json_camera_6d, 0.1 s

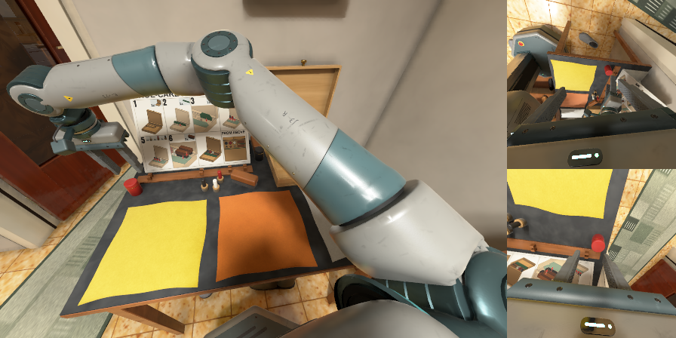R -395 -1 531, -3 56 83, -99 9 -10, 56. L -525 -22 289, 44 50 74, -45 -59 67, 128. Head -26 41. Camera 459, 0 -75 -66
{"right": {"position": [-0.395, -0.001, 0.531], "rotation": [0.134, 0.826, -0.548, -0.991, 0.094, -0.100], "gripper": 0.056}, "left": {"position": [-0.525, -0.022, 0.289], "rotation": [-0.776, 0.630, 0.037, -0.448, -0.591, 0.671], "gripper": 0.128}, "head": [-0.450, 0.721]}

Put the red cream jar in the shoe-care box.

{"right": {"position": [-0.411, 0.026, 0.545], "rotation": [0.134, 0.829, -0.543, -0.990, 0.090, -0.107], "gripper": 0.056}, "left": {"position": [-0.524, -0.022, 0.289], "rotation": [-0.775, 0.630, 0.038, -0.448, -0.591, 0.671], "gripper": 0.128}, "head": [-0.449, 0.721]}
